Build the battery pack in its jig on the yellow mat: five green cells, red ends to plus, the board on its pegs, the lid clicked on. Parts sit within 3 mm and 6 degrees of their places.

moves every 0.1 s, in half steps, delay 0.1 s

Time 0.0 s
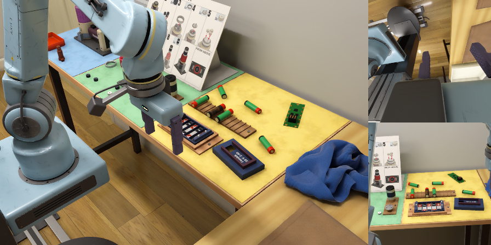C537 R477616397500600501564501423072e421542451

hold
R505504509
R512508521
R526518545500502500500
R539530568
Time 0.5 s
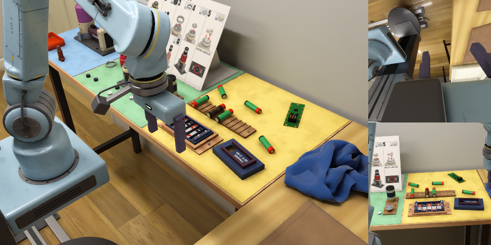C537 R480618402500600501564501423072e421542452

R550538589500502500500
R557544601500504500500
R560546604
R561548607500504500500
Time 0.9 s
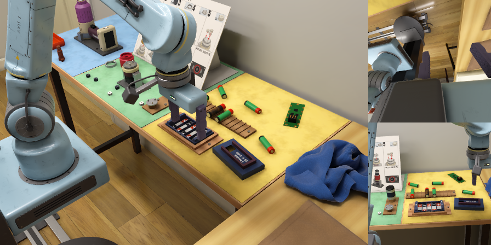C537 R490626420500600501562501422072e424543456

R561548607
R561548607501504498500
R559546606e548528555
R559546606500504500500
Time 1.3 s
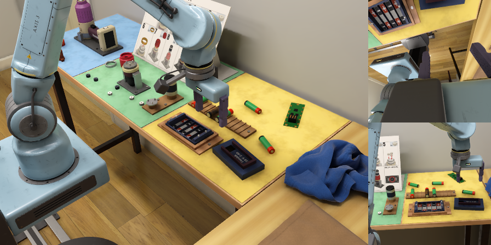C537 R504637446500600501560501420072e436549469

R560548609500504500500
R560548604
R560548604501502498500
R560548604500504500500
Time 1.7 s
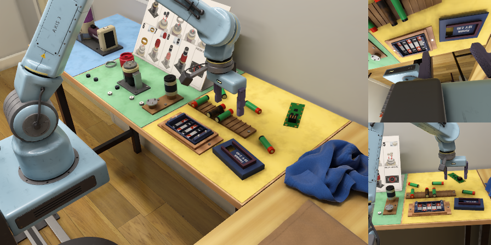C537 R517648469500600500558500419072e447558481

R558546605500504500500
R559546606501504498500e544560562
R557546603501504498500
R554548595500504500500
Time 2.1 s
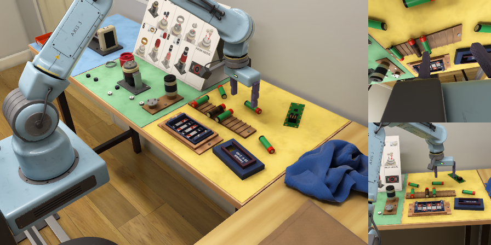C537 R529658492500600500556500417072e457571494

R546544578
R533542559500502500500
R518530532501502498500
R508520512501502498500
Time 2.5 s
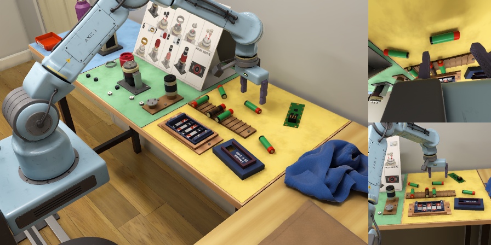C537 R536666505500600499554500416072e463582501

R502508501
hold
hold
hold
R499510497
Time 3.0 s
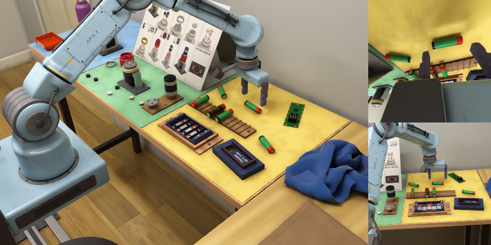C537 R537667505500600500554500416072e463582501

R498520495502500501500
R498524495
R500522496500498500497
R501518498
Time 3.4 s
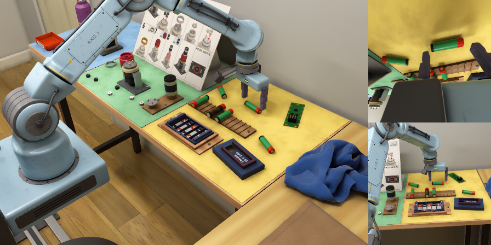C537 R536671504500600501554501416071e465584501

R501512498500500500500
R501504498
hold
R500500500500500500482
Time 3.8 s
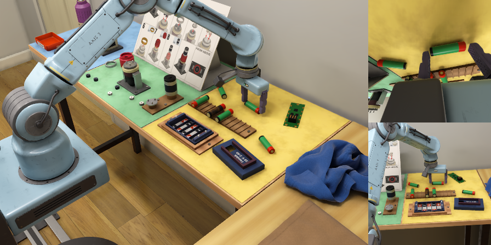C537 R537674504500600500554501416069e465584501

hold
R500502500
hold
hold
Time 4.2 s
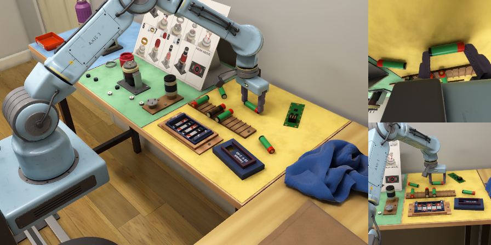C537 R537674504500600500554501416060e465584501

hold
R500488500
R498474499
R493454497500494500500
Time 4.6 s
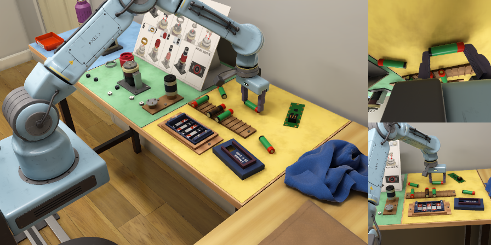C537 R537672504500600500554501416060e465584501

R484444493500486500500
R466454482500470500500e467454485
R450474475500458500500
R438488472500448500500
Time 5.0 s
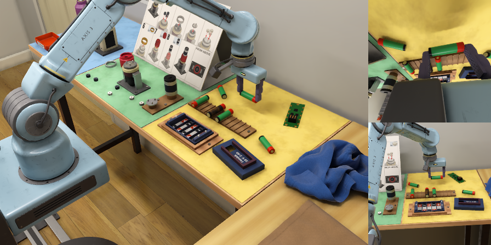C537 R531663501500600501567501426060e460576498

R433494468500442500500
R430500466498440499500
R430500466498442499500
R430500466499440502500
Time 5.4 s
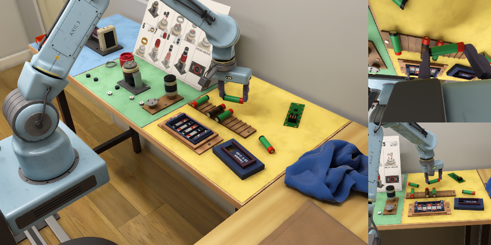C537 R515662493500600500594500466060e450562488

R430500466499440502500
R432500467500442500500
R430498466500442500500
R432500467500442500500
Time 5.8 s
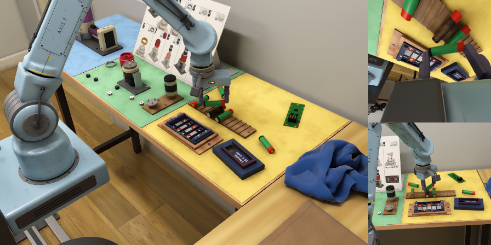C537 R500662486500600500599500510060e442554479

R431502469500440500500
R432508467500442500500
R435514468499446502500
R450518475499456502500
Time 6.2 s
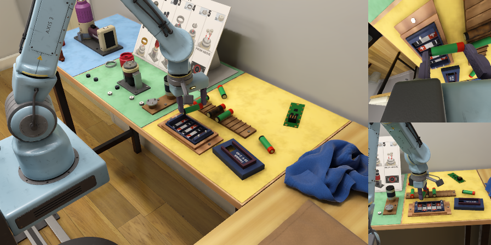C537 R486663479500600500588500547060e436550472

R464520483500468500500
R478516490500482500500
R491510496
hold
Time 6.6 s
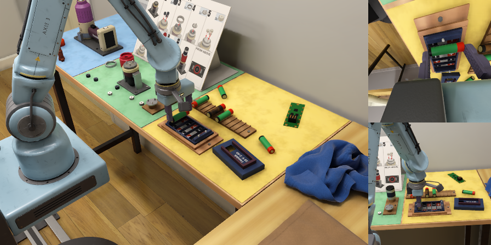C537 R479667476500600500577500564060e435548468

hold
hold
R500508500e505504509
R500516500
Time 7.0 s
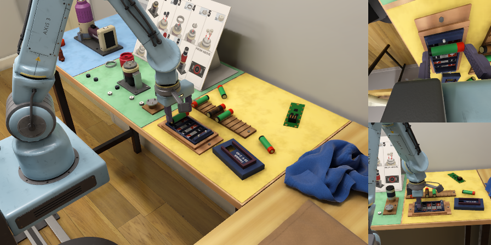C537 R479668476499600500577501564060e435549469

R500520500
R498522499
R498526499499500502500
R498526499498500505500
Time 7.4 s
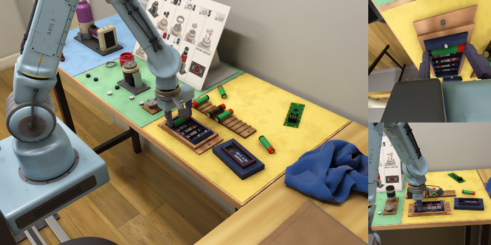C537 R479672476499600500577500564061e439551470

R500522500
R500522500496500505500
hold
hold
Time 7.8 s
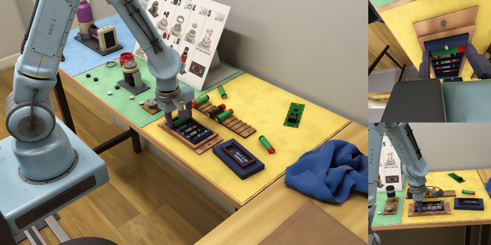C537 R479672476499600500577501564060e439551470

R500510500499500502500
R500502500500500500510
R500500500500500500508
hold
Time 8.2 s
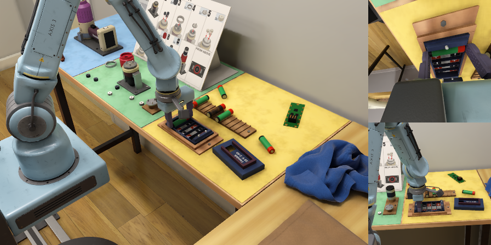C537 R479672476500600500577500564069e439551470

hold
hold
hold
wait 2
R498492499
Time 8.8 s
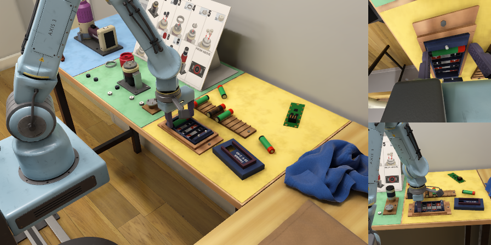C537 R479672476499600500577501564068e439551470

R496484498
R498474499
R506468505500502500465
R521474523500508500500
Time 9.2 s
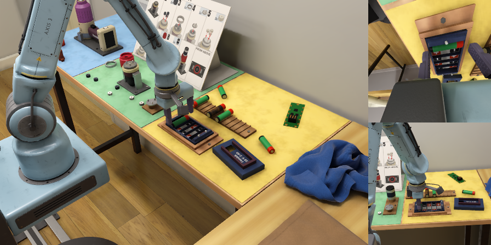C537 R480667476500600500577500563067e435548469

R537486539500516500500
R555496558500522500500
R567498570500528500500
R575500580500530500500
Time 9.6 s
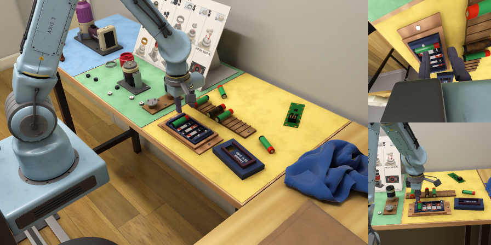C537 R488665485500600500585500553033e437550473

R575502580500530500500e541538560
R576506583500530500500e541544565
R576510583501530498500e541550560
R572512574501528498500e540552553
